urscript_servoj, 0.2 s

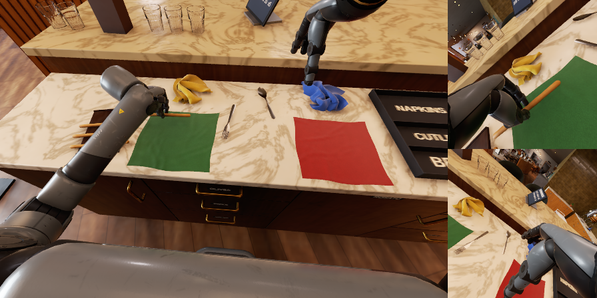R joints 68 67 -29 112 -109 101 -129, 504 -136 317, 0 0 -100, 100 0 0, 96, tips 17 -13 122, 29 106 123, 6 107 125, -18 107 121. L joints 15 42 -16 115 29 -80 31, 585 270 58, 1 0 -100, -100 3 -1, 6, tips 17 -35 123, 24 -58 125, 6 -57 124, -13 -53 121. Torso joints 706. Base. Head 5 56. Camera 121 6 529, 56 5 -83, 8 -100 0
servoj([1.1921, 1.1665, -0.4999, 1.9620, -1.9014, 1.7541, -2.2511]) # right
rq_move(0) # right
set_thumb([0.017, -0.013, 0.122]) # right
set_index([0.029, 0.106, 0.123]) # right
set_middle([0.006, 0.107, 0.125]) # right
set_ring([-0.018, 0.107, 0.121]) # right
servoj([0.2685, 0.7307, -0.2735, 2.0137, 0.4979, -1.3910, 0.5449]) # left
rq_move(239) # left
set_thumb([0.017, -0.035, 0.123]) # left
set_index([0.024, -0.058, 0.125]) # left
set_middle([0.006, -0.057, 0.124]) # left
set_ring([-0.013, -0.053, 0.121]) # left
set_torso([0.706])
set_base([0.000, 0.000, 0.0000])
set_head([0.0829, 0.9742])

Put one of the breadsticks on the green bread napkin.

servoj([0.2884, 0.6907, -0.3470, 2.0175, 0.4485, -1.3889, 0.5704]) # left
rq_move(255) # left
set_thumb([0.018, -0.041, 0.122]) # left
set_index([0.025, -0.054, 0.123]) # left
set_middle([0.006, -0.056, 0.123]) # left
set_ring([-0.013, -0.052, 0.120]) # left
set_base([0.000, 0.000, -0.0002])
